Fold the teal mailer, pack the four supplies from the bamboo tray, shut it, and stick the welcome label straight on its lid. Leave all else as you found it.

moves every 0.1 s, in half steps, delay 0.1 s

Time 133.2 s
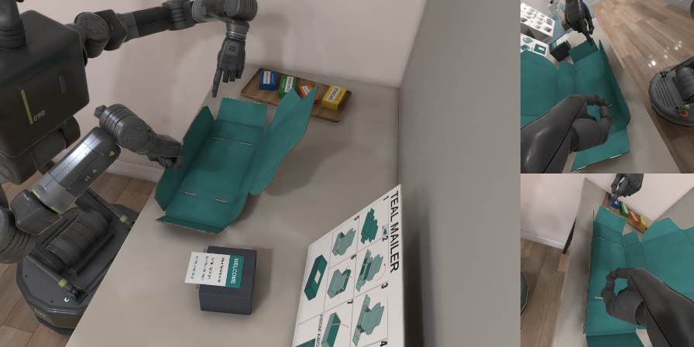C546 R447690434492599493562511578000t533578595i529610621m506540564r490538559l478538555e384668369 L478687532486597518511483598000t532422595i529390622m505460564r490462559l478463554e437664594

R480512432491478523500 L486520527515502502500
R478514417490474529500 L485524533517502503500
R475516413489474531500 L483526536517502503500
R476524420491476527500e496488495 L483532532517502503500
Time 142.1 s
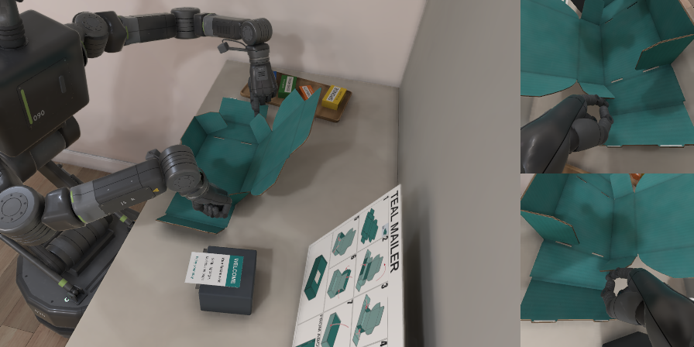C546 R474702410490596476563525574000t533578594i531612621m506540564r490538558l478538555e394664378 L504702526503596526480475595000t532422595i529389621m505460564r490462559l478463554e445667586

R482484543505506499500i500503498e498496496 L463482468495494501500
R484488546511510497500 L463486464489490503500
R488490544514512497500 L468490464486488503500i500498499e491494511
R490496532511510497500i500502499 L478496475
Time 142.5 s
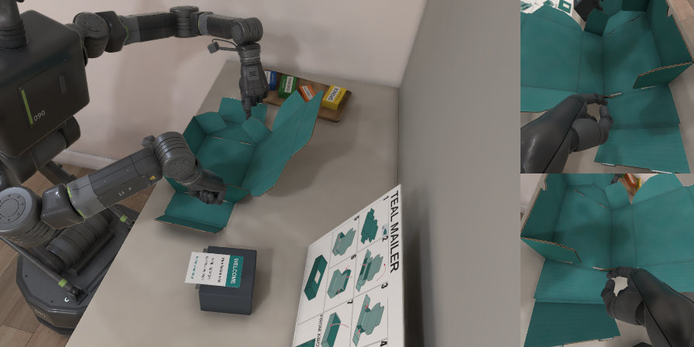C546 R472700419490598482567520571000t533578594i530614619m506540564r490538559l478538555e393664377 L497700519501598521476480595000t532422595i530387619m505460564r490462559l478463554e443666588

L490496489495496501500
Ri499501500
L498498499
L498498499i500500501
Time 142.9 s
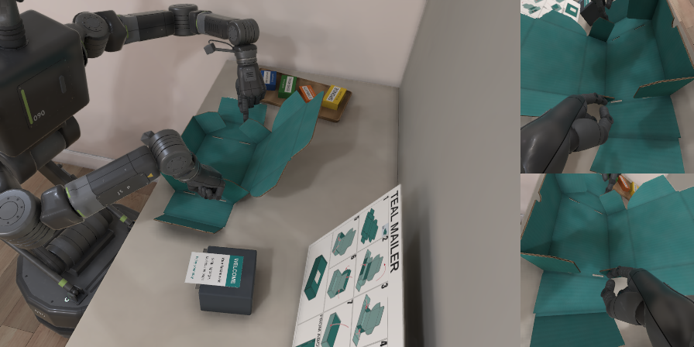C546 R471700421490598484569518570000t533578594i529615619m506540564r490538559l478538555e393665377 L496700518500598518474482595000t532422595i529386619m505460564r490462559l478463554e443666588

Ri499498501 Li500501501
R498498503503500499500i500497502 L496498495498498499500i500502502
R502502520507506497500i500497502 L492502479493494500500i500504502
R505506538512510496500i500496502 L487506464488488500500i500502501
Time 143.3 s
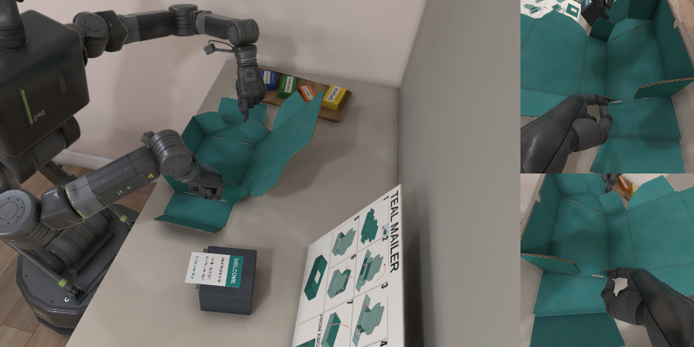C546 R472700422491599486570517569000t533578594i529611621m506540564r490538558l478538555e393666377 L496700516499599516472484595000t532422595i529388621m505460564r490462559l478463554e443666588

R509512547513512494500i500498501 L487510452487488502500
R516512547512512496500 L491510448487490502500
R523512544 L500512446492494502500i500500499
R530512539504504498500i500499500 L506512448496496500500
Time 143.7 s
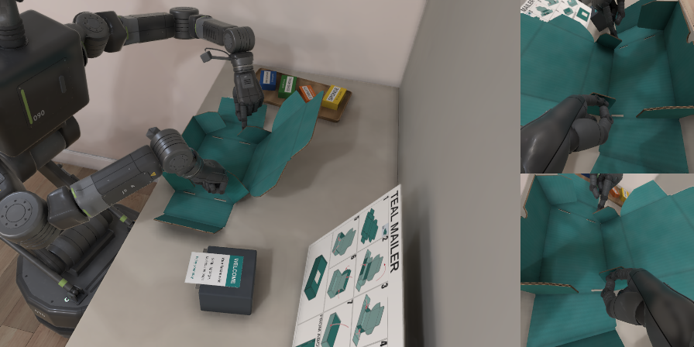C546 R475703431492600494575510565000t533578594i528608623m506540564r490538558l478538555e395669380 L494703507497600509466491594000t532422595i529391622m505460564r490462559l478463554e444669586

R535514535 L514514450
R536518529i500501499 L518516455
R536518522 L521518461i500499500
R531516514i501503499 L519514469
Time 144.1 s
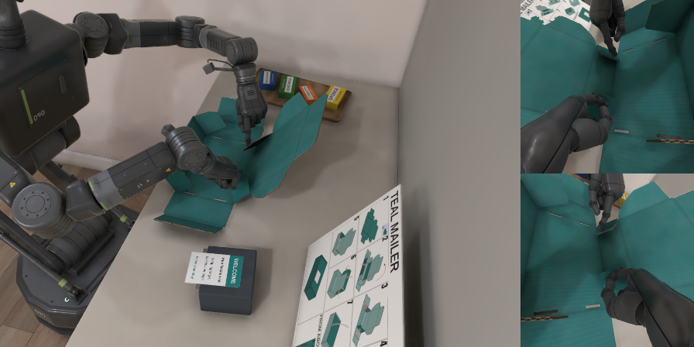C546 R482706437493600494576509565000t533578594i528607622m506540564r490538559l478538555e401670388 L498706498497600508465491593000t532422595i529392622m505460564r490462559l478463554e449673578

R519508507i501504498 L513508482i500499500
L504502493i500498499
R495496497 L496496502
R484490492 L488492512
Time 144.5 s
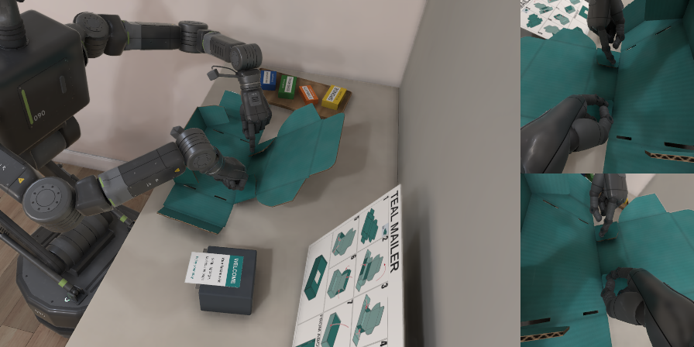C546 R485708438493600494576509565000t533578594i529611621m506540564r490538558l478538555e402670390 L500708496497600508465492593000t532422595i529390621m505460564r490462559l478463554e450674576

R468482483 L479482527i500499500
R454476475 L471476541
R448474462499498502500e466492452 L472472555
R450476451496496502500i500499501e467490454 L478474564504504500500
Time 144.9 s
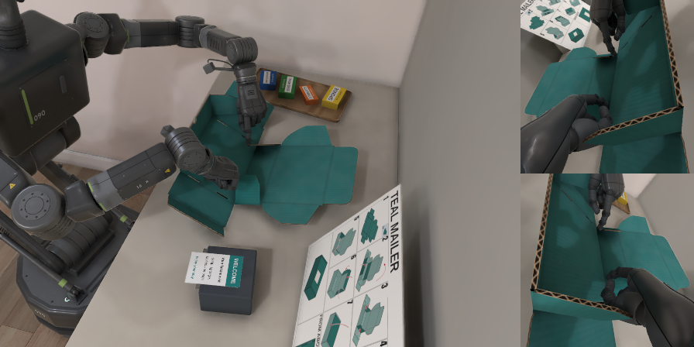C546 R478704434493600494575509565000t533578594i529611620m506540564r490538559l478538555e397670383 L496704503498600508465492593000t532422595i529389621m505460564r490462559l478463554e446671583

R461474441492492505500e473480463 L492476568510508499500i500501500
R471472443488488504500 L502470562514512499500
R482456448485486505500 L509456552515514498500
R488440458487488506500 L510438541514512499500
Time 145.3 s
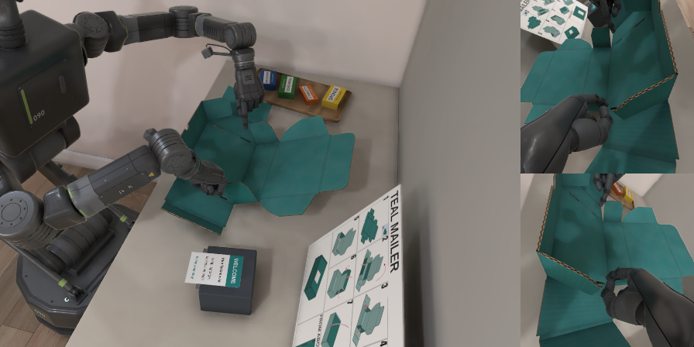C546 R472699423491599487571516569000t533578594i529610621m506540564r490538559l478538555e393665377 L496699515499599516472485595000t532422595i529390621m505460564r490462559l478463554e443666588

R494418466490490505500 L510420529511510497500
R497414475492492502500 L508414521508508498500
R499426483495494501500 L505426515507506500500
R497450489 L502448508
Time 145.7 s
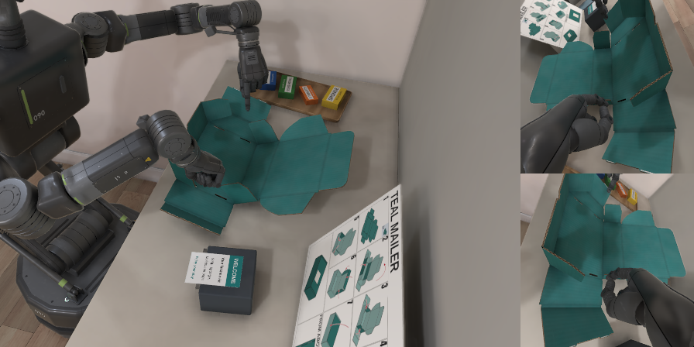C546 R471684417490598480566521572000t533578594i529610621m506540564r490538559l478538555e395656378 L498684521502598522477479595000t532422595i529390621m505460564r490462559l478463554e446663585

R497474493497498501500 L501472503503502499500
R498490496
R498496499
hold
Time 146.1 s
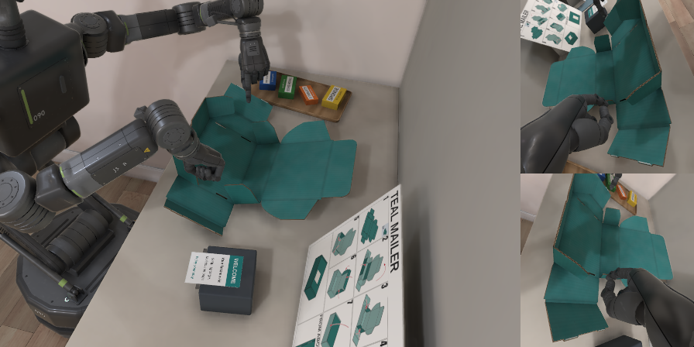C546 R471681416490597479565522572000t533578594i529610621m506540564r490538559l478538555e396654378 L498681521502597523478478595000t532422595i529390621m505460564r490462559l478463554e448662583

hold
hold
hold
hold
R496506495505504503500 L499504502498496503500
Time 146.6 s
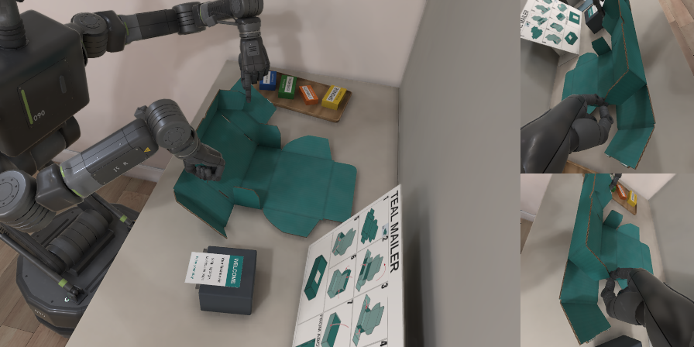C546 R472681417490597479565522572000t533578594i529610621m506540564r490538559l478538555e396654379 L498681521502597523478478595000t532422595i529390621m505460564r490462559l478463554e448662583

R496514491511510504500 L502514508494490510500
R494528483518518509500 L503526514488484516500
R494538478522522511500 L504536516486478520500
R491544483519522516500 L500542516492478521500
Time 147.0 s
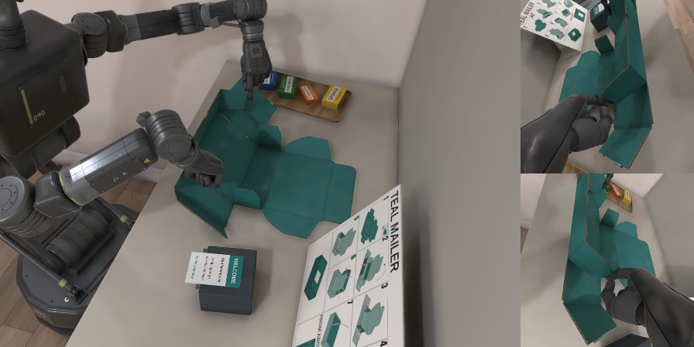C546 R471686414483598490571519568000t533578594i529610621m506540564r490538559l478538555e394658377 L499686523491598516471482594000t532422595i529390621m505460564r490462559l478463554e446664585

R488546493509518520500e499516502 L494546510501482522500e495504504
R485544502501512522500 L486544503509488520500
R484544504497510521500 L481544500513490517500
R481540508497508517500 L478538501512492514500
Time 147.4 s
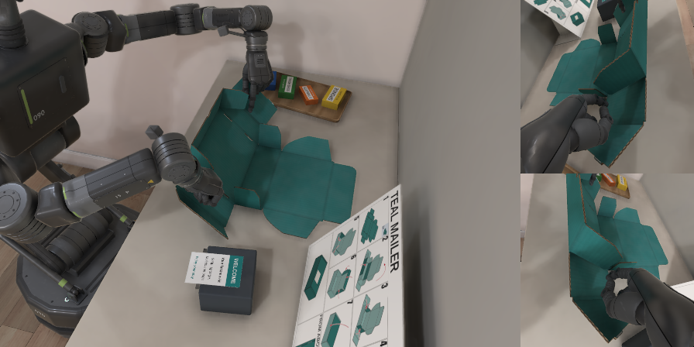C546 R468695414470595496575526561000t533578594i529610621m506540564r490538559l478538555e394661378 L497695525476595518464474590000t532422595i529390621m505460564r490462559l478463554e445665586

R480534507496506511500 L478534501509494508500
R479526504497502501500 L478526501503498499500
R477522503499500495500 L477522503500500493500
R477522503499500490500 L478520506497500489500
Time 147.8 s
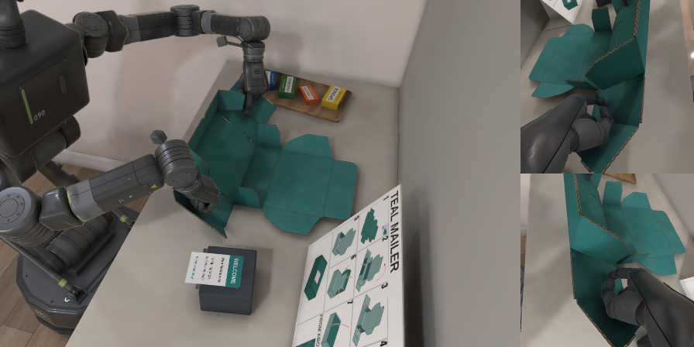C546 R465701415466594495575530559000t533578594i529610621m506540564r490538559l478538555e392665376 L493701525474594521463470588000t532422595i529390621m505460564r490462559l478463554e443665588

R479522504497500489500 L481520505497500489500
R482522503496500488500 L484522504496500488500
R485522502497500486500 L485520502496500488500
R486522503498500487500 L485520502498500487500
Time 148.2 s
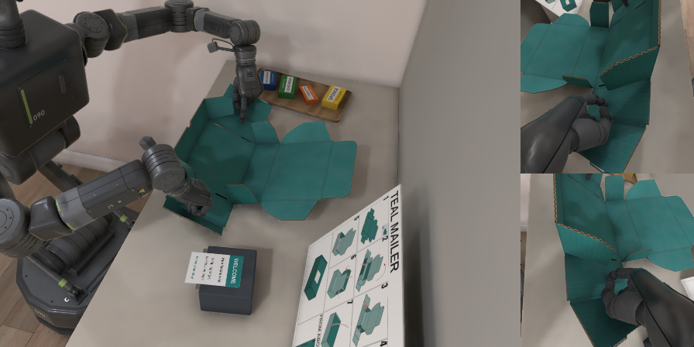C546 R462705416474596493577525558000t533578594i529610621m506540564r490538559l478538555e387668372 L490705526481596518461476589000t532422595i529390621m505460564r490462559l478463554e438664594

R487522502497500489500 L487520502498500487500
R487522502497500489500 L489522503497500489500
R490520501497500489500 L490522501497500489500
R492518502498500492500 L490518501498500492500
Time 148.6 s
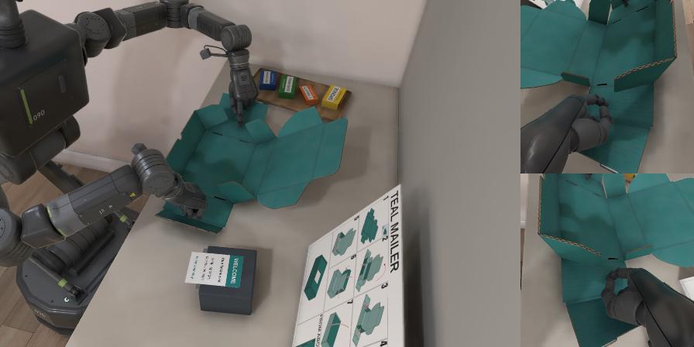C546 R460710417481598491579520558000t533578594i529610621m506540564r490538559l478538555e383672370 L488710527489598517459480589000t532422595i529390621m505460564r490462559l478463554e433662597

R493512500500500493500 L493510500498500492500
R496500500 L497498498496498495500
R498488499500502496500 L499486497498496496500
R504466500502508492500e500482493 L502466497495492497500
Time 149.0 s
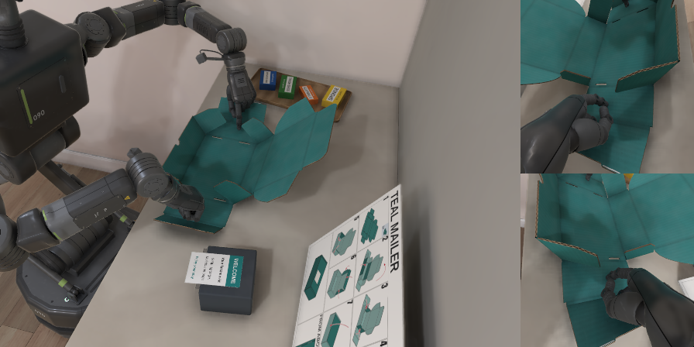C546 R460711417485598491580518557000t533578594i529610621m506540564r490538559l478538555e382673369 L488711526492599515457483589000t532422595i529390621m505460564r490462559l478463554e432660599

R510446499504514489500 L508446495492488493500
R516430500507520488500 L513430489489480491500
R525422505508526486500 L519422481487472490500
R534422509507532485500 L525422473487466490500
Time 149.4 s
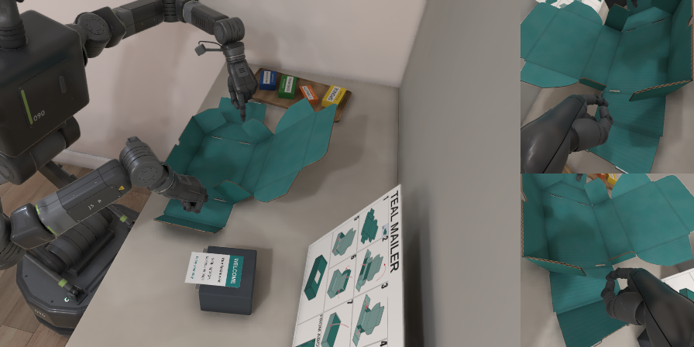C546 R463700417491600496588509547000t533578594i529610621m506540564r490538559l478538555e382668368 L491700524496600508446491584000t532422595i529390621m505460564r490462559l478463554e431658600

R541424513507536485500 L529424466487466490500
R535440512504530489500 L526438472491470492500
R525456508502522492500 L517456480494478494500
R511476502500512496500 L507476488
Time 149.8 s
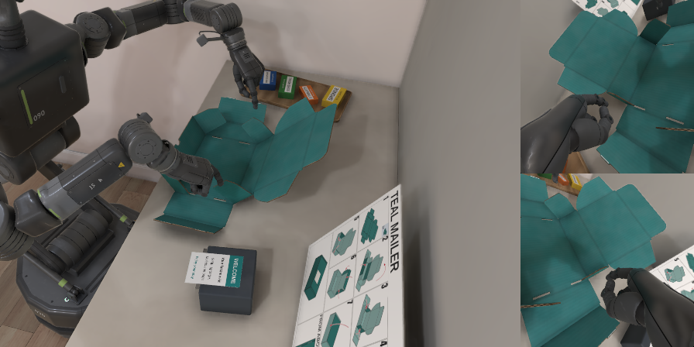C546 R471688420499600500596501529000t533578594i529610621m506540564r490538559l478538555e386664370 L496688519500600501430499571000t532422595i529390621m505460564r490462559l478463554e435660596

L501488494498496499500
hold
hold
hold
hold
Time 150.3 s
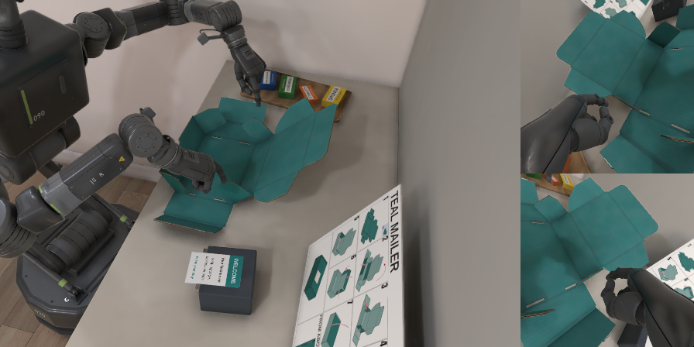C546 R471687420500600500596500527000t533578594i529610621m506540564r490538559l478538555e387663370 L497687518500600500429500570000t532422595i529390621m505460564r490462559l478463554e436660596

Le501510498
Le503522495
Le506530490
Le507534488
Le509538485
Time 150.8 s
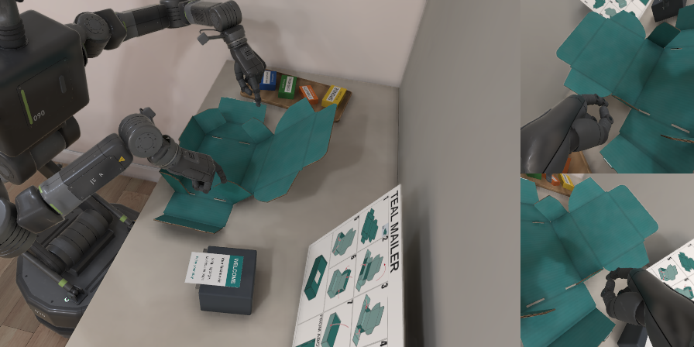C546 R471687420500600500596500527000t533578594i529610621m506540564r490538559l478538555e386663370 L497687518500600500429500570000t532422595i529390621m505460564r490462559l478463554e436665594

Le509546482
Le509542482
hold
hold
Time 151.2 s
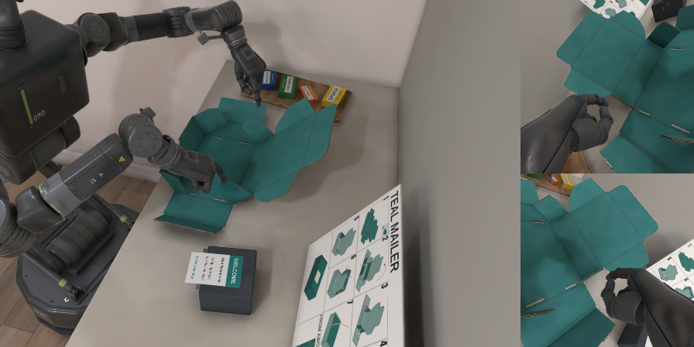C546 R471687420500600500596500527000t533578594i529610621m506540564r490538559l478538555e387663370 L497687518500600500429500570000t532422595i529390621m505460564r490462559l478463554e438672592

hold
hold
hold
hold
Re505524510
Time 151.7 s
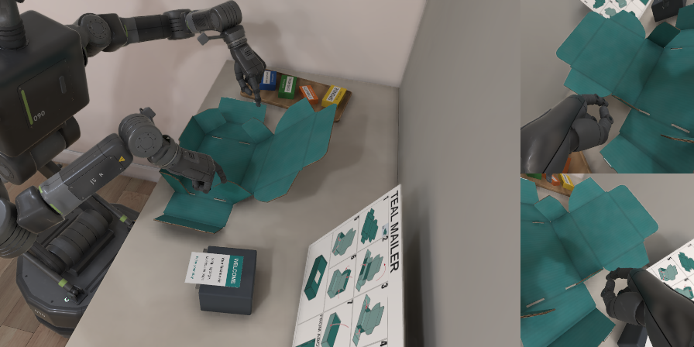C546 R471687420500600500596500527000t533578594i529610621m506540564r490538559l478538555e387663370 L497687518500600500429500570000t532422595i529390621m505460564r490462559l478463554e438672592

Re511544521
Re514556527
Re515554530
Re513548529
